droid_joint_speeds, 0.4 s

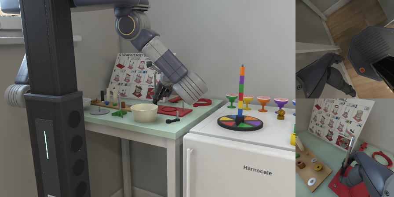R joints 88 44 -109 113 47 -48 31, 421 -139 905, -3 45 -89, 99 12 3, 33, tips 15 23 124, 23 71 125, 7 71 126, -10 41 63, -22 40 58. L joints 4 -30 0 75 0 -50 1, 86 194 578, -67 -6 -74, -74 -6 67, 96, tips 15 12 123, 21 -106 124, 4 -106 125, -13 -107 122, -28 -104 102. Torso joints 635. Base. Camera -786 -679 1218, 88 43 -23, 43 -90 -3

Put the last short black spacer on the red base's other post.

[-0.06, 0.29, 0.32, 0.17, 0.36, -0.19, 0.03, 0.65, 0.000, 0.000, 0.000, 0.000, -0.003, 0.000, 0.000, 0.000, 0.000, 0.000, 0.000, 0.006, 0.002, -0.001, 0.003, 0.00, 0.00, 0.00, 0.01, 0.00, 0.00, 0.00, 0.00, 0.000, 0.000, 0.000, 0.000, 0.000, 0.000, 0.000, 0.000, 0.000, 0.000, 0.000, 0.000, 0.000, 0.000, 0.000, -0.002, 0.000, 0.000, 0.000]
